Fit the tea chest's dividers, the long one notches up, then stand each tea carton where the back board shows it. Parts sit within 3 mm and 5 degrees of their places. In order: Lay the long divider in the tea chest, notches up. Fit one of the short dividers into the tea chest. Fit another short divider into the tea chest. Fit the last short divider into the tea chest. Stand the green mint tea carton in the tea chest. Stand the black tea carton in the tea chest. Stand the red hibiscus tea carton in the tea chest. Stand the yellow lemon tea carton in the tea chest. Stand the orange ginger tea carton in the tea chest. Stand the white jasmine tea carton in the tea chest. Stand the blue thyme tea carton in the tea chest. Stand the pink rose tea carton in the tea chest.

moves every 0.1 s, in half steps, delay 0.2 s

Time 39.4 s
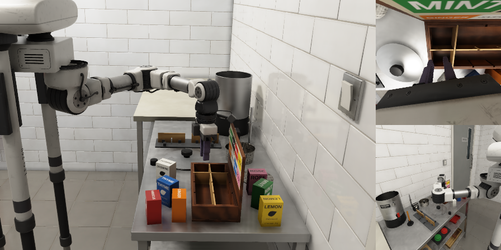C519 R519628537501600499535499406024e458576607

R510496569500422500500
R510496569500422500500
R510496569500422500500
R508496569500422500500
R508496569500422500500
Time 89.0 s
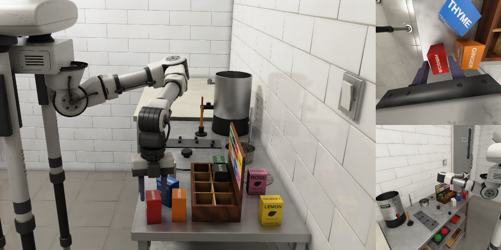C519 R479634473500600500598500520044e491560562

hold
R500500500500500500497
hold
hold
R500500500500500500497
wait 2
R500490500
R500476500
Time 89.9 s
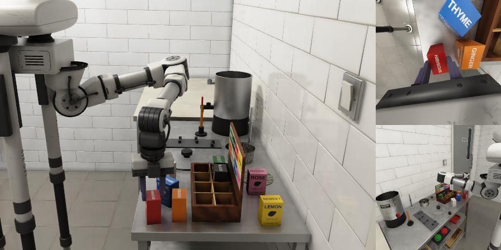C519 R479634473500600500598500520039e491560562

R502454500
R502434500500502498500
R504414500500504496500
R508404505500506496500
R521410512500508496500
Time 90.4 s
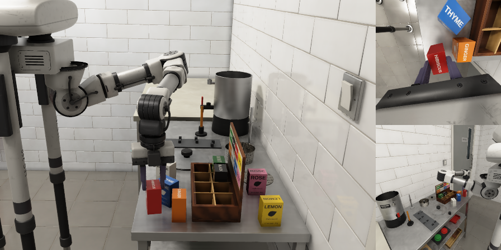C519 R480621473501600500598499518039e489554563

R540428522501508494500
R565452534503508494500e485496531
R582470543503508494500
R596484551501508494500
R600490553501510492500
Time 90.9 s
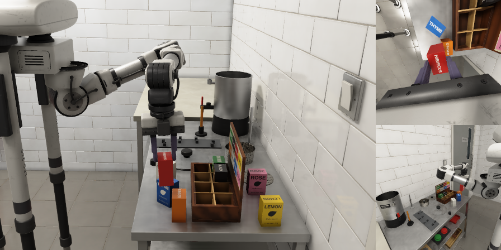C519 R494604481506600501599494510039e484549570

R602492555503510492500
R598490553503508492500
R590494546501506494500
R577498539501506494500
R559508531
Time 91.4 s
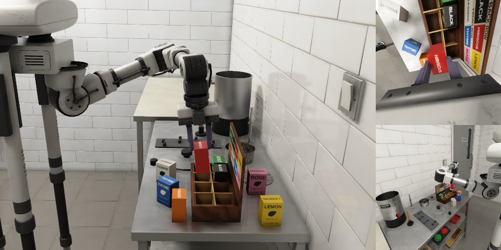C519 R517602492511599501599489504039e481552577

R542516522500504496500
R523528512
R508536505
R500532500
R498520498
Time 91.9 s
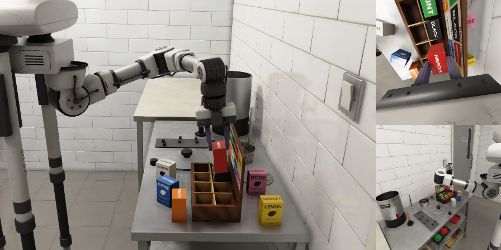C519 R526607497514599501599486501039e481555580

R500510500
hold
R500502500
hold
hold
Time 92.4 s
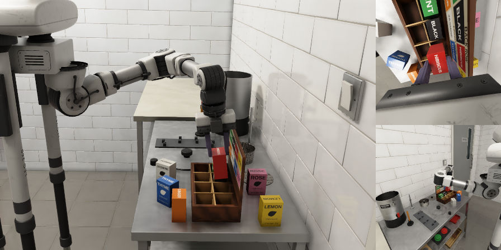C519 R526610497514599501599486501039e481557580

R500510500
R500522500
R502542500500500498500
R506554501
R506560501
R504556500
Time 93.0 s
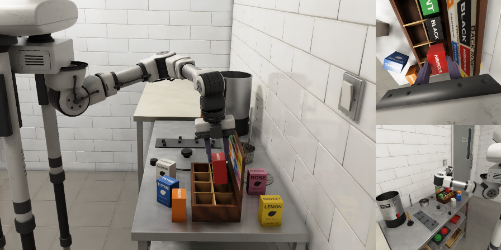C519 R527617497515599501599485501039e482560580

R502552500
R504546500
R504536498
R502524500498500500525
hold
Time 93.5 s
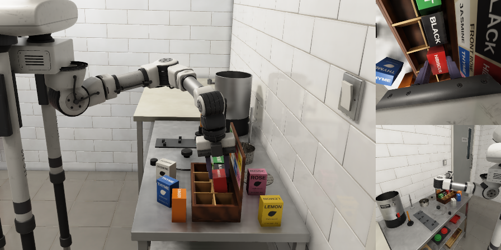C519 R528630497515599501599485501039e483566580

hold
hold
hold
hold
hold
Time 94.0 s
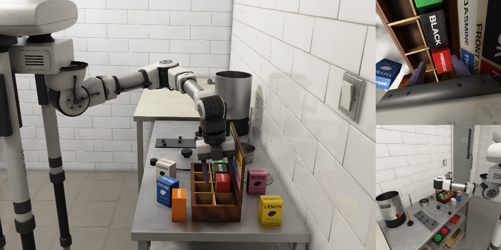C519 R528631497515599500599485501064e483567580

hold
R500490500
R500478500
R500456500
R500436500500502500500
R500414498502514502500e494468499
R500400498502528504500
R500394498502544504500
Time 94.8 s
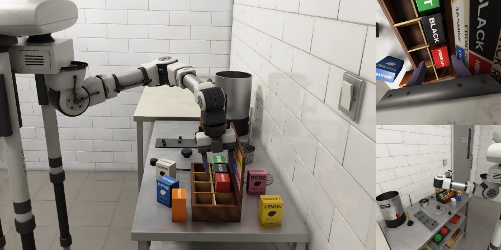C519 R528621497515599500599485500064e482561580

R500396498502552504500
R509412491502550504500
R522432482501544506500
R541458468501542506500
R558480457502546504497
